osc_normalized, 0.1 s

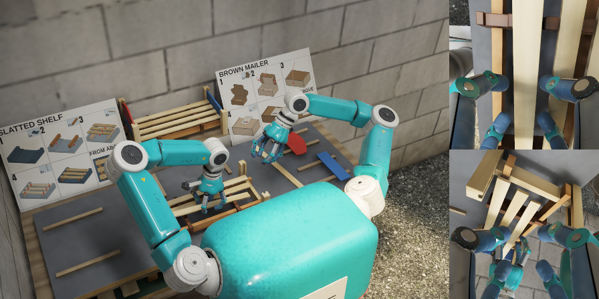R 386 -136 206, -6 59 -81, -92 27 27, 41, tips 0 -27 123, 27 0 124, 0 27 123, -28 0 124. L 360 78 112, 0 15 -99, 68 72 11, 45, tips 0 30 123, 29 0 123, 0 -29 123, -29 0 123. Base. Camera -638 501 1293, 68 -33 -66, -45 -89 -2

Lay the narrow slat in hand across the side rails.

[0.000, 0.000, 0.000, 0.000, 0.000, 0.000, 0.35, 0.000, 0.000, 0.000, 0.000, 0.000, 0.000, 0.000, 0.000, 0.000, 0.000, 0.000, 0.000, 0.000, 0.000, 0.000, 0.000, 0.000, 0.000, 0.26, 0.000, 0.000, 0.000, 0.000, 0.000, 0.000, 0.000, 0.000, 0.000, 0.000, 0.000, 0.000, 0.000, 0.000, 0.000]
